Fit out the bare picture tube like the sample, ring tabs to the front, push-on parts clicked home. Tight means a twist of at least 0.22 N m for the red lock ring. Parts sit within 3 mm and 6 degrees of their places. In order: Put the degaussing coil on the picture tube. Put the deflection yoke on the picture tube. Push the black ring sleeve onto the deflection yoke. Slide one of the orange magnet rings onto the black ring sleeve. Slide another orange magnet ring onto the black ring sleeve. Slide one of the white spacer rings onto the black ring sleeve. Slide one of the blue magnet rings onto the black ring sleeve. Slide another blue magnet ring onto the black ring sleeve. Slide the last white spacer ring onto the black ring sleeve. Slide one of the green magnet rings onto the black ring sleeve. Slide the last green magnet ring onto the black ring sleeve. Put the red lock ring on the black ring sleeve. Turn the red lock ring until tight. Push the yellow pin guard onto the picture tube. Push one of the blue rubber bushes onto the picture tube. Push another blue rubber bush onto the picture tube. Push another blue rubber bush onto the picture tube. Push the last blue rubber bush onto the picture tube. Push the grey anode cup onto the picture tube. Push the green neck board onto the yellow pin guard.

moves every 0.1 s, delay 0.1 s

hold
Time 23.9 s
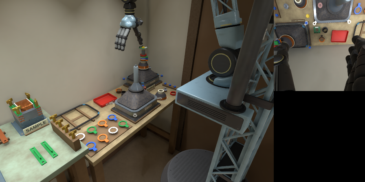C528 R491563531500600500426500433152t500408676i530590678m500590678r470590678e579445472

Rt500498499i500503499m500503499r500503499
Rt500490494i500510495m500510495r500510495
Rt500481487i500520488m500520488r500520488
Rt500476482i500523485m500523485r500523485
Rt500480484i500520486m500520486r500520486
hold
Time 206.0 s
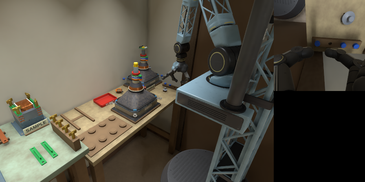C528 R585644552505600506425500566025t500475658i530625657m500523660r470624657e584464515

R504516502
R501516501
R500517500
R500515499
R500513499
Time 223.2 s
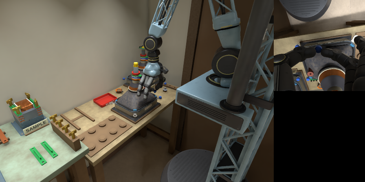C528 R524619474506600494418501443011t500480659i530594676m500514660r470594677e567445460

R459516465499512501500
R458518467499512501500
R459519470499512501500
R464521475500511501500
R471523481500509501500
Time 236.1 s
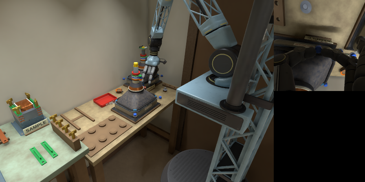C528 R525632553496600494445493417011t500480659i530596676m500514661r470598675e552466499

R452487480500499500500e478498474
R451488478500498500500
R451490478500498500500
R452493477500497500500
R452495474500496500500e482504481
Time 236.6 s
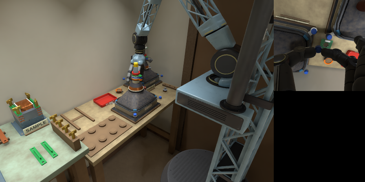C528 R501626543496600495447494415011t500480659i530595676m500514661r470596676e543465488

R454496471500496501500e481505480
R456498468499496501500
R458500466500495500500
R462502463500494500500
R464503458500494501500e486505479
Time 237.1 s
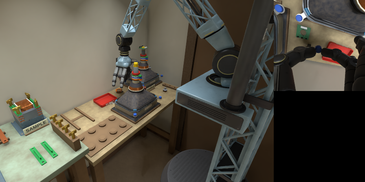C528 R477625526497600494455494411011t500480659i530595676m500514661r470596676e533468478

R469504456500494501500e486504477
R472505453500494501500e487503477
R477506451500494501500e490503478
R483508450500494500500e491503478
R489511454499495500500e492503481
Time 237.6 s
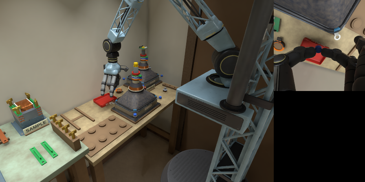C528 R460629498498600494466493406011t500480659i530595676m500514661r470596676e524470463

R493514461499495501500
R497517475500497500500
R500519488
R500515497
hold
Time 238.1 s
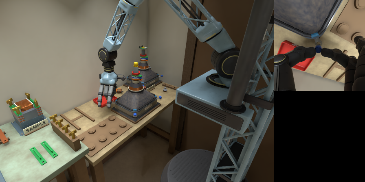C528 R458637486498600494470494405011t500480659i530595676m500514661r470596676e519474459

hold
hold
R500505500
R500510499t500512493i500502499m500482489r500500499
R500511499t500515491m500477485
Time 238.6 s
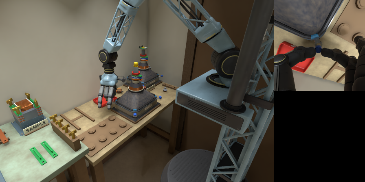C528 R458640486498600494471493405011t500480659i530595676m500514661r470596676e518476460

R500509500t500516490i500501499
R500508500t500517490i500499500m500476484r500499500
R500509500r500499501
R500510500
R501511500
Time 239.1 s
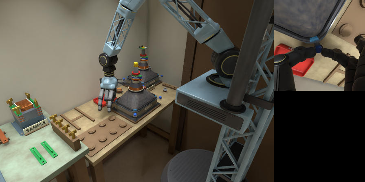C528 R458643486498600494470493405011t500480658i530595676m500514661r470595676e516478461

R501516500
R501518499
R500517499
R500515498
R500509498t500515494m500473487
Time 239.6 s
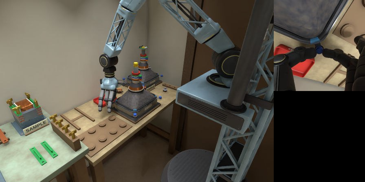C528 R458645486497600494470493405012t500481656i530595676m500517658r470595676e515479462

R500503499
R500498499
R501495499e502497496
R501496499e501497497
Rt500516490m500474483e501498499
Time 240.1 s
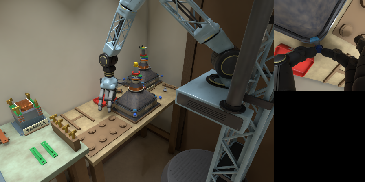C528 R458644486498600494470493405010t500481659i530595676m500515662r470595676e516478461

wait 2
R501499500t500513492m500480487
R501500500t500504497m500493496
Rt500499500m500501500
hold
Rt500499500
R500498500t500498500m500502500
R500489501t500496500m500504500
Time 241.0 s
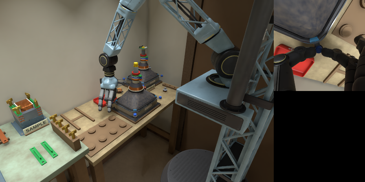C528 R458643486498600494470493405011t500480659i530595676m500515662r470595676e516478461

R500480504t500494499i500511494m500508499r500511494
R502478514t500493499i500520489m500508499r500517491
R504481526500501500500t500496500i500520488r500520488
R507485538500502500500t500499500i500515490r500516489e509494515
R511487546500502500500i500512491m500501499r500513490e509496519
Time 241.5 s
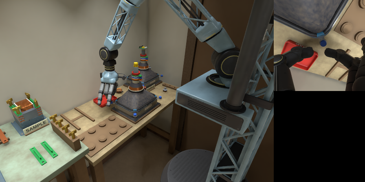C528 R459634494498600494470493405027t500474658i530613666m500524661r470612667e522473464

R515488548500502500500m500500499r500510492e510497521
R519489548500503500500i500506495
R523489547501503500500
R526490545501502499500
R529491542501502499500i500501499e513495516
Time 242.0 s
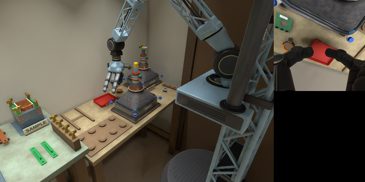C528 R468628517497600494466493406026t500474658i530623658m500524660r470624658e528471474

R532492540501502500500e514494514
R536493537502502500500
R539495536502502499500
R542497531
R545499526501500499500
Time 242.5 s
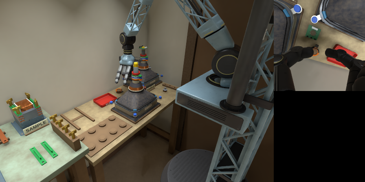C528 R487624538498600496462496407026t500474658i530624657m500524660r470624657e537467483

R548502521
R549506517502499499500e516494511
R550509512e515495510
R551511508501499499500e517496512
R551514505501498499500e518497514
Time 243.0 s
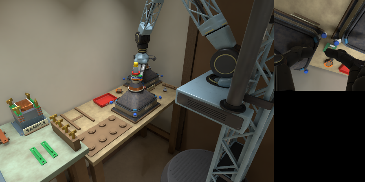C528 R513626549499600498463498407026t500474658i530624657m500524660r470624657e547464490

R550516503501497499500e518498516
R550517501501497500500e519500518
R550517501500498500500
R547519501500498499500
R543520501500498499500
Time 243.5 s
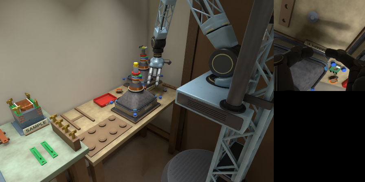C528 R540635550499600500468499405026t500474658i530624657m500524660r470624657e558463500

R533520500500498500500
R524518500e516509523
R512517500500499500500e509510519
R505517500e502511516
R501517500e499512515
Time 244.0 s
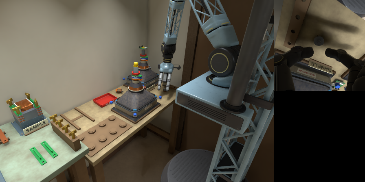C528 R557646550499600500471500404026t500474658i530624657m500524660r470624657e567469514

R500517500e501512516
R500516500e500512514
R500513500e498510511
R500507499e499506506
R500502500e500502502
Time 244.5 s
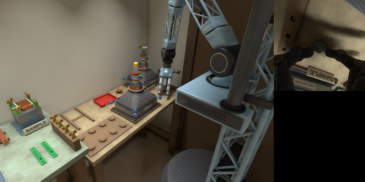C528 R557654550499600500471500404026t500474658i530624657m500524660r470624657e567474520

hold
R500500500
Rt500502500m500498500
Rt500505500m500495500
hold
Rt500504500m500495500
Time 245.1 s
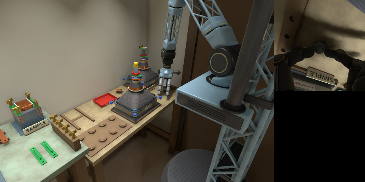C528 R557655550499600500471500404021t500477658i530624657m500521660r470624657e567474520

Rt500503500m500495500
Rt500503500m500495500
Rt500504499m500495500
Rt500504499m500495500
Rt500500499m500498499
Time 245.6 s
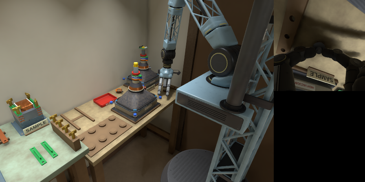C528 R557655550499600500471500404010t500481658i530624657m500515661r470624657e567474520

Rt500502498i500496503m500495497r500497503
Rt500505496i500493506m500491494r500493506
Rt500506496i500492506m500490494
Rt500507497i500492506m500489495r500492506
R500498500i500492506r500492506
R500495500i500492505r500492506
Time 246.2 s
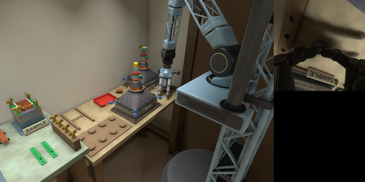C528 R557655550499600500471500404008t500482657i530616663m500513659r470617663e567474520

R500489500i500492505r500492505
R499483499500499500500i500492505r500492505
R494478494500495500500i500493504r500492505
R487474487500490500500i500493504r500492505
R478472479500484500500i500493504r500494503
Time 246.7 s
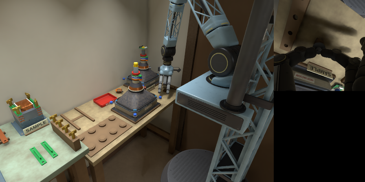C528 R555647548499600500476500403008t500482657i530604671m500513659r470604672e568466511

R472471472500480499500
R469471469500477499500i500494503
R467472468500476500500r500497501
R468473468499476500500e509483473
R467473468499475500500r500496501e510484475
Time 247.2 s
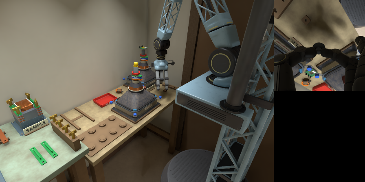C528 R541632535500600501511501401008t500482657i530596675m500513659r470598675e567457496

R467473469499475500500e507486475
R466475468499475500500
R467477468499475501500
R468478468499476501500e509492486
R473485473500480500500e505496493
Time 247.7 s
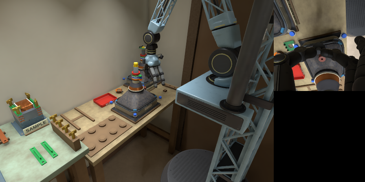C528 R522618517500600500556500417008t500482657i530595676m500513659r470594676e570450482

R479495479500484500500e500501502
R487507488499491501500e496505512
R495515496499497501500e492508515
R500512500
R500504500
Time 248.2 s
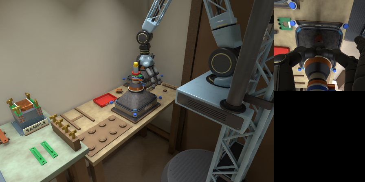C528 R512618508500600500574500433008t500482657i530595676m500513659r470594676e569451484

hold
hold
R501508500t500508496m500487493r500501500
R501515500t500512493i500501500m500481488r500502500
R500516500t500514493m500479487r500501500
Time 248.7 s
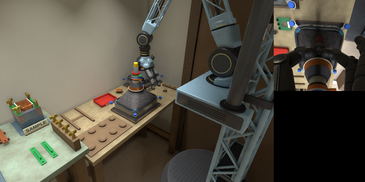C528 R513620508500600500574500433008t500482657i530595676m500513659r470595676e568452485

R500513500t500514492i500500501m500478486
R501510499r500499500
R500510500i500498501
R500511500i500499500r500499500
R500513500
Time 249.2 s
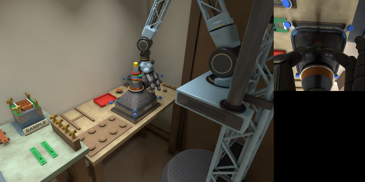C528 R513627508500600500574500433007t500483656i530595677m500513659r470595676e562455489

R500517500
R501519500
R501519500
R501514500t500513496i500499500m500477490
R501506500
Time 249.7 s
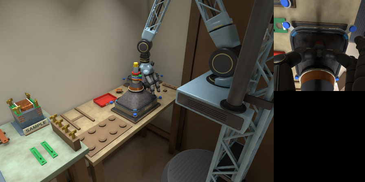C528 R512629508499600500574501433009t500483653i530595676m500515656r470594676e561457490

R501499500
R501496500
R501495500
Rt500514493m500477486
hold
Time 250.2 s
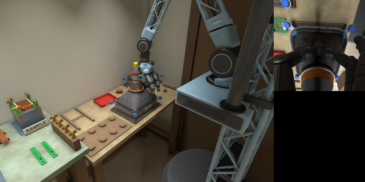C528 R512628508500600500574500433007t500483657i530594676m500513660r470594676e562456489

hold
R500499500t500507496m500488493
R500501500t500499500m500499500
Rm500500501
Rt500499500m500501500
Rt500499500
R501499500t500499500i500502499m500501500r500502499
R501491500t500495500i500504498m500505500r500504498
R500484500t500491500i500515492m500510499r500516491
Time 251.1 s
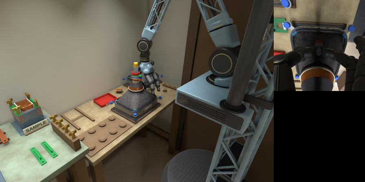C528 R513628508500600500574500433012t500480657i530594676m500515660r470595676e562456489

R500487500i500517491m500508499r500520489
Rt500496501i500521487m500505500r500517490
Rt500500501i500517488r500515490
Ri500512491r500510492
Rr500507494
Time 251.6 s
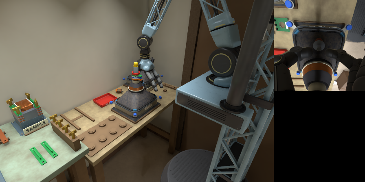C528 R513623508500600500574500433028t500473658i530617663m500524660r470616664e566453487

Rt500493508m500508508
Rt500475518i500501499m500528518r500502498
Rt500450520i500501499m500551519r500502499
Rt500447513m500557510
Rt500456502
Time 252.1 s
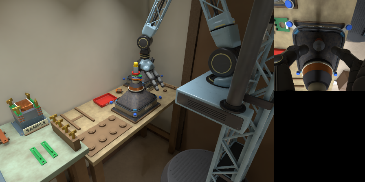C528 R513623508500600500574500433095t500442678i530624657m500561680r470625657e566453487

Rt500475496m500520497
Rt500488496m500506498
hold
R500499501t500500499m500499499
R500491506500503500500t500504500m500495500
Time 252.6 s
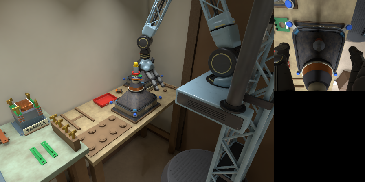C528 R513623508500600500574500433152t500408676i530624657m500590678r470625657e566453487

R500482514500507500500t500507500m500492500
R500481524500512500500t500510500m500490500
R499485532499517499500t500511500m500490500e505499501
R498490534499519499500t500509500m500490500
R496493533499519499500t500507500m500489500
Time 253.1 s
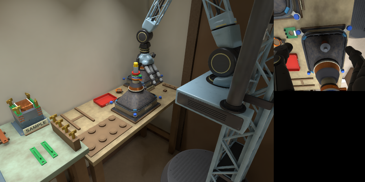C528 R513616517500600499561499421136t500419677i530624657m500578678r470625657e570451486

R496495530499519499500t500506499m500489500
R495497528499519499500t500506499m500489500
R493498524499518500500t500507499m500489500
R491500522499518500500t500507500m500489500
R491502519499519500500t500508500m500489500
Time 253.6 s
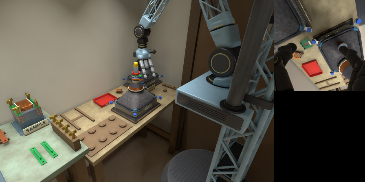C528 R510613533501600496529496404110t500429676i530624657m500562678r470625657e569455492

R490504515499519500500t500509500m500488500
R489505511499519500500t500509500m500488500
R487506509498518500500t500509500m500495500
R486508507498518500500t500509500m500495500
R486509505499519500500t500509500m500498500
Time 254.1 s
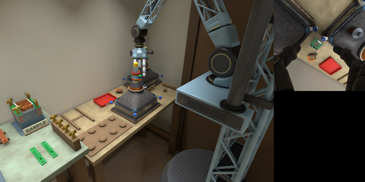C528 R505615541499600493494493400083t500440676i530624657m500546678r470625657e563459497

R486510502499519500500t500509500
R485511501499518501500t500504500
R485512500499518501500t500505499i500498502m500489498r500499501
R485512499499519501500t500501500i500500499m500499500r500500499
R484514497499519501500t500504500r500500499e483509500
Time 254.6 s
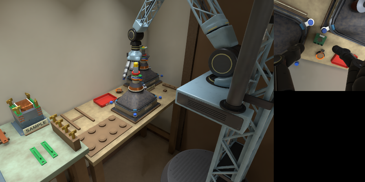C528 R496621543496600491459490409070t500449676i530624657m500543678r470625657e556464499

R483515495499518501500i500501499r500501499e482509499
R483516494499518501500t500503500e484509499
R484517494499519501500t500502500e484510499
R484517494499519501500e483510498
R483519492500519501500
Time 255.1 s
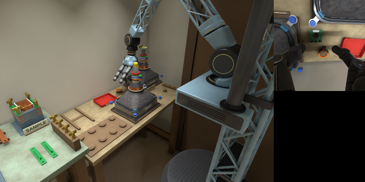C528 R486630540491599491427487432067t500453676i530625657m500543678r470625656e544471499

R483522491500518501500
R483525491500517501500
R489526495501512501500
R495524497501506501500
R499514499
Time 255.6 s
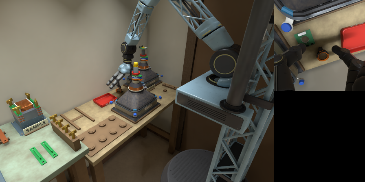C528 R478642537488599494412486455067t500453676i530625657m500543678r470625656e535477499

R500504499500500500500
hold
R500499500
R500501501
R499504501
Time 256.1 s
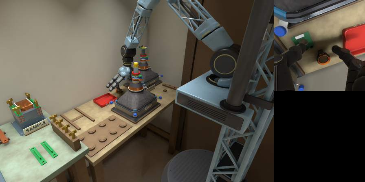C528 R478646536487599494411486457067t500453676i530625657m500543678r470625657e534479500

R499509500
R499512500
R500513500
R500512500
R500510501
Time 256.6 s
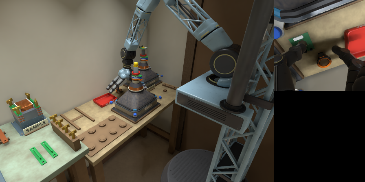C528 R478650536488599494411486457067t500453676i530625657m500543678r470625657e532483502

R497506504
R493501507
R492499509
R492500510
R492500510
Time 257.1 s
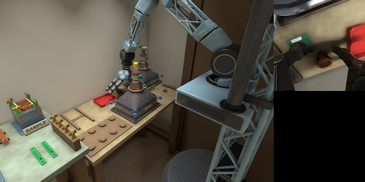C528 R475653539488599494411486457067t500453676i530625657m500543678r470625657e530486504

R492500509
R495500505
hold
hold
R500489500e502492493
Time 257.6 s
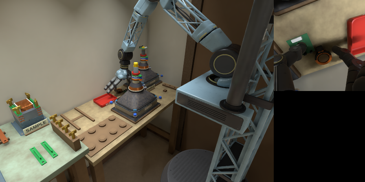C528 R472653542488599494411486457067t500453676i530625657m500543678r470625657e529488505

R501478500500502500500e505485488
R506471499500511500500e507479482
R512473497500521499500
R516475497500528498500
R518478497501532496500
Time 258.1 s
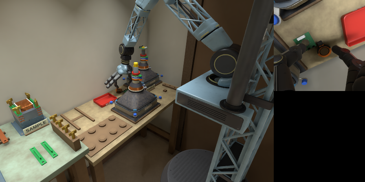C528 R476641542487599497404487477067t500453676i530625657m500543678r470625657e532477494

R518483498500534495500
R515487499500534495500
R511493503499534495500
R505499507499533495500e479510477
R500513512499530496500e474520488
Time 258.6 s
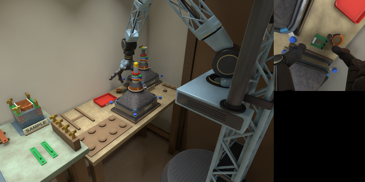C528 R484634542494600502406493534067t500453676i530625657m500543678r470625657e528474482

R496525513499525498500e473527500
R497529511500515499500e479525508
R499526505500506499500
R500515501
hold
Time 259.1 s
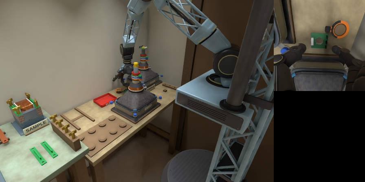C528 R483646547499600501425498567067t500453676i530625657m500543678r470625657e516486482

R500500500
hold
R500501500
R500507499
R500515499
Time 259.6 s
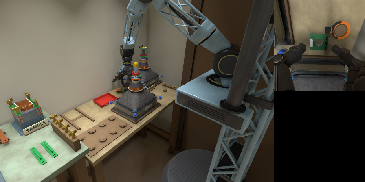C528 R483647547499600502425498566067t500453676i530625657m500543678r470625657e516486482

R500517500
R500514500
R500508499
hold
hold
